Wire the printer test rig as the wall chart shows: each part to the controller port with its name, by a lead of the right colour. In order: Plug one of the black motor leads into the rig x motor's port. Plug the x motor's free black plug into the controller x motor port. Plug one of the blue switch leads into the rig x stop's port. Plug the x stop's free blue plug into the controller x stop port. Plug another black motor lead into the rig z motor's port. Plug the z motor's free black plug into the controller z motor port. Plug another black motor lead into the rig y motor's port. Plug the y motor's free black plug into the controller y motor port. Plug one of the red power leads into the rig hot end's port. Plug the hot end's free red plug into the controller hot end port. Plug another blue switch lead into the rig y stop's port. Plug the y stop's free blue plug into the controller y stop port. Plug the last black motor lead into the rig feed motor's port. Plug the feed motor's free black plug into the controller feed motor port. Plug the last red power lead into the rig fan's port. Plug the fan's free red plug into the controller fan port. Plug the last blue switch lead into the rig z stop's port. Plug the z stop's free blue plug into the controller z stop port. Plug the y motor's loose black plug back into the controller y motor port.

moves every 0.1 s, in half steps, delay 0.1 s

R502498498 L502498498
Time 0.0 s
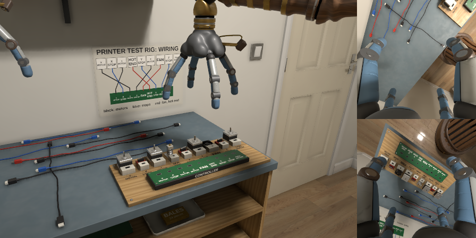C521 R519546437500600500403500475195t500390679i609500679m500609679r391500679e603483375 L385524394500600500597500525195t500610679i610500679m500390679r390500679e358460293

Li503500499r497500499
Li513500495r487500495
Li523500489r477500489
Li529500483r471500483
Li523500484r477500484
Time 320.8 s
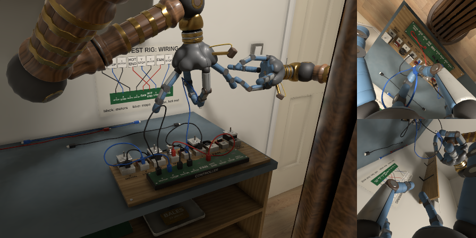C521 R562544496401500487500400500024t500478679i646500657m500522679r356500659e685530417 L520555439509599505546500411004t500511678i639500661m500487678r358500659e430520384

L573516449481502530500e568400627
L567532453484500526500e576408609
L557554459486500522500e574422587
R498498498 L532580475492500512500e553438557
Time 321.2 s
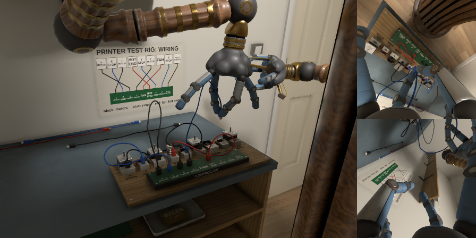C521 R563544497401500486500400500024t500478679i646500657m500522679r356500659e686530417 L535560428484599494545501411004t500511678i639500661m500487678r358500659e444499412

L510598490496500502500e524484518
L496598500e504526492
L492588506e500538486
L486562524e494524488
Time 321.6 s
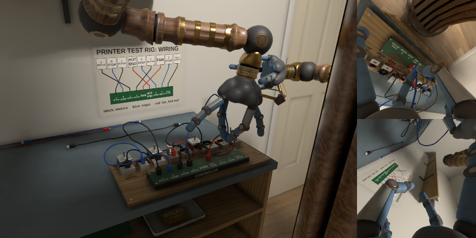C521 R563544497401500486500400500024t500478679i646500657m500522679r356500659e686530417 L539579425478597490545501411004t500511678i639500661m500487678r358500659e453494419

L479534538e490508492
L479514538e490496496
L484506526
L490500514
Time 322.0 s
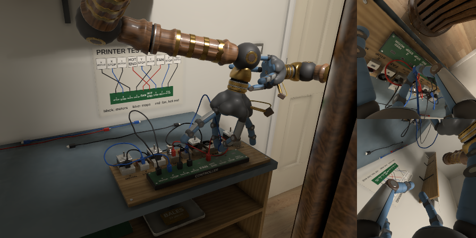C521 R563544497401500486500400500024t500478679i646500657m500522679r356500659e686530417 L536589432479597489545500411004t500511678i639500661m500487678r358500659e452496417

hold
hold
hold
hold
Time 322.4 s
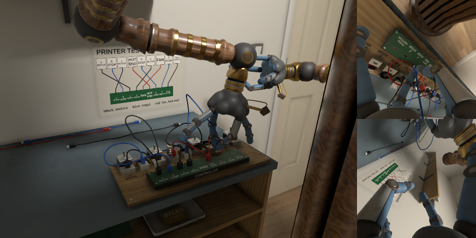C521 R563544497401500486500400500024t500478679i646500657m500522679r356500659e686530417 L534589435479597489545500411004t500511678i639500661m500487678r358500659e451496417

hold
hold
R498498496
hold
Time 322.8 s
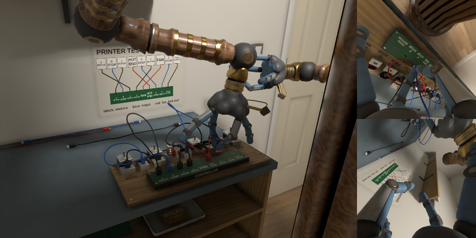C521 R563544497401500486500400500024t500478679i646500657m500522679r356500659e686530417 L534589435479597490545500411004t500511678i639500661m500487678r358500659e451496417

hold
hold
L500510498
L500522500
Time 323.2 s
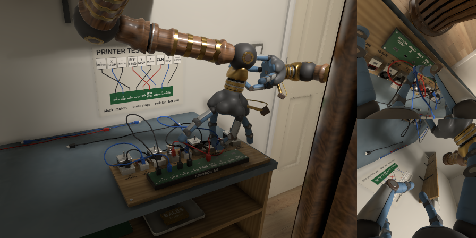C521 R563544497401500486500400500024t500478679i646500657m500522679r356500659e686530417 L534589434479597490545500411004t500511678i639500661m500487678r358500659e451496417

L500522500
L498518498
L498514496
L500510498
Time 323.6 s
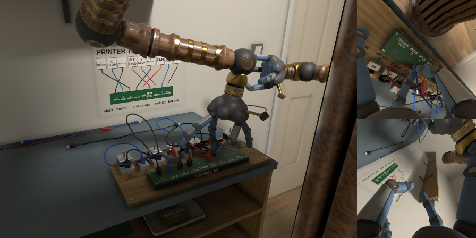C521 R563544497401500486500400500024t500478679i646500657m500522679r356500659e686530417 L534594435479597489545500411004t500511678i639500661m500487678r358500659e452499416

L500508498
L500508498
R498498498 L498506498
hold
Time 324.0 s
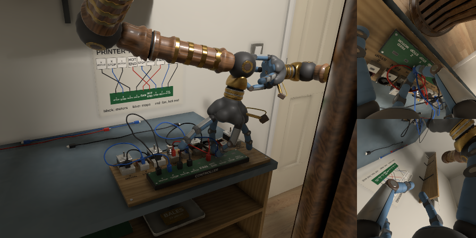C521 R563544497401500486500400500024t500478679i646500657m500522679r356500659e685530417 L535596435479597489545500411004t500511678i639500661m499487678r358500659e452500416

hold
hold
L500508498
L500512498
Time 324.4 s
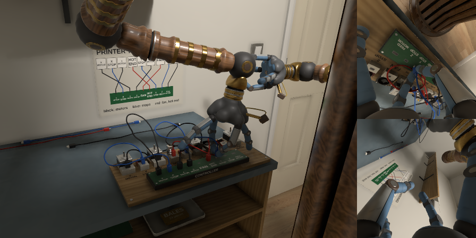C521 R563544497401500486500400500024t500478679i646500657m500522679r356500659e685530417 L535596435479597490545500411004t500511678i639500661m499487678r358500659e452500416

L498514496
L498516496
hold
hold
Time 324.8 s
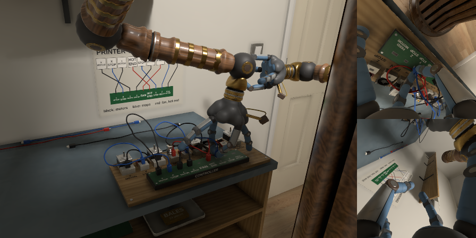C521 R563544497401500486500400500024t500478679i646500657m500522679r356500659e685530417 L534597435479597490545500411004t500511678i639500661m499487678r358500659e453501415

hold
hold
L500502498t500482488i506500497m501531477r497500499
L500498496t500512502i504500499m502491501r500500501
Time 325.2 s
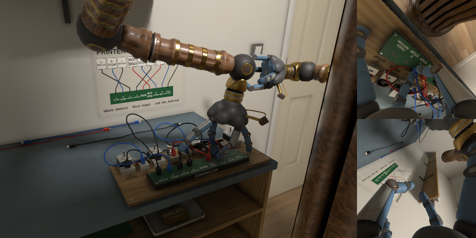C521 R563544497401500486500400500024t500478679i646500657m500522679r356500659e685530417 L534597435479597490545500411004t500511678i639500661m499487678r358500659e453501415

L500498496t500514502m502489501r499500500e504494504
L500496496t500514501i502500499m502487501r499500499
L498488496t500505500m501492501
L500478498t500498500m500499501
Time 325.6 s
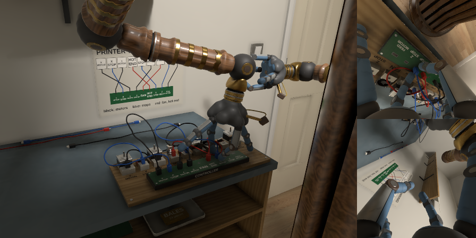C521 R563544497401500486500400500024t500478679i646500657m500522679r356500659e685530417 L535597435479597490545500411026t500524679i644500659m500479678r356500659e453500416

L512470504t500496500m499502500
L524464510m499503500
L526458510504500492500
L520452506510500480500m500501500e466484489
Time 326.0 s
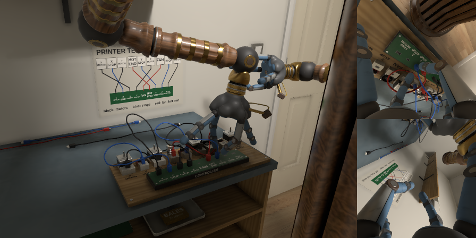C521 R563544497401500486500400500024t500478679i646500657m500522679r356500659e685530417 L538590437480597490545500411024t500522679i646500657m500478679r354500657e453497417

L506448502515500472500e439486471
L496450498515500470500e429494459
L496468496508500480500
hold
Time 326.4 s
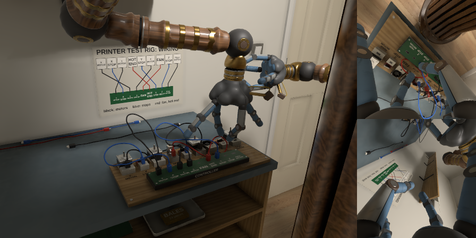C521 R563543497401500486500400500024t500478679i646500657m500522679r356500659e685530417 L540579438499600500545500411023t500522679i646500657m500478679r354500657e441495411

hold
hold
hold
L496498496
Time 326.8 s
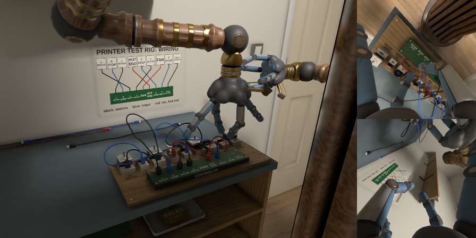C521 R563544497401500486500400500024t500478679i646500657m500522679r356500659e685530417 L541579438500600500545500411023t500522679i646500657m500478679r354500657e441495411

L494498494
L494498494
hold
hold
